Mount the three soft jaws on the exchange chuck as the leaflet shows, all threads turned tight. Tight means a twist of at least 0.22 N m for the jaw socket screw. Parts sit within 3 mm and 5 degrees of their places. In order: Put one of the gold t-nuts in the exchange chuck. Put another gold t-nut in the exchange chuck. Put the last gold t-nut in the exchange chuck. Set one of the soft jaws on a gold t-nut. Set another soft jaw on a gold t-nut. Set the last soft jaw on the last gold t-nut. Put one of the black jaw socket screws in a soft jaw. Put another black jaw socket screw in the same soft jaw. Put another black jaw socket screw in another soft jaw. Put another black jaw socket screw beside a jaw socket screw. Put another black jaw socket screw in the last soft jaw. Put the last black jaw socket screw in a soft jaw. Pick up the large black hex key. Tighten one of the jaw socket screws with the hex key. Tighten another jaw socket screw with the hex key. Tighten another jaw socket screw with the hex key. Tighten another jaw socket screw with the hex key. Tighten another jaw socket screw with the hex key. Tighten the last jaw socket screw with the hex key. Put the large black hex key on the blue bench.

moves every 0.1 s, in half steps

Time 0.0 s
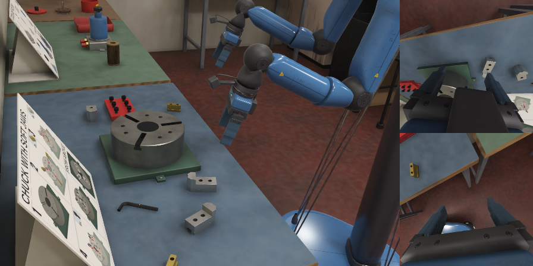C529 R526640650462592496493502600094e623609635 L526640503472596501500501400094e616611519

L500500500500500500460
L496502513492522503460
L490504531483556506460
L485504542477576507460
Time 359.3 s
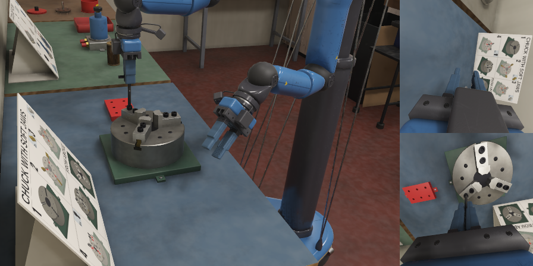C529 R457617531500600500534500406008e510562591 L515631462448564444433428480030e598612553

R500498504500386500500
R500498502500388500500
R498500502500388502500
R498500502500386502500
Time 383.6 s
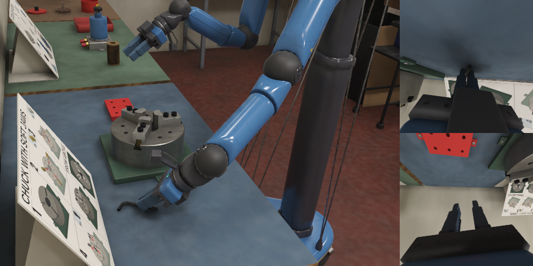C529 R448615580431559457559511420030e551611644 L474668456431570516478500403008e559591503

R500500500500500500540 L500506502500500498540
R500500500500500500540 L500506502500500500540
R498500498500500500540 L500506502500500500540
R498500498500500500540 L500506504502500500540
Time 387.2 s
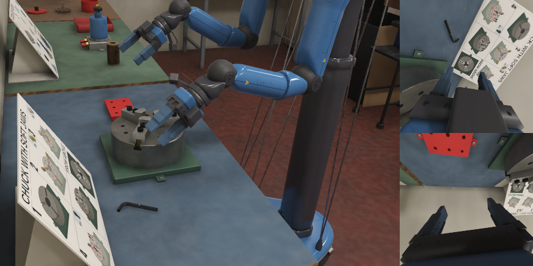C529 R448615580431558457559511420094e551611645 L480630477431559457462421453060e586612544

hold
hold
hold
hold
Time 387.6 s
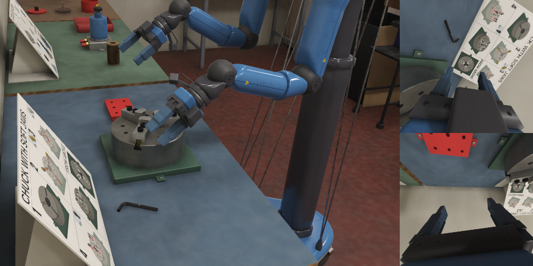C529 R448615580431558457559511420094e551611645 L480630477431559457462421453060e586612544

done
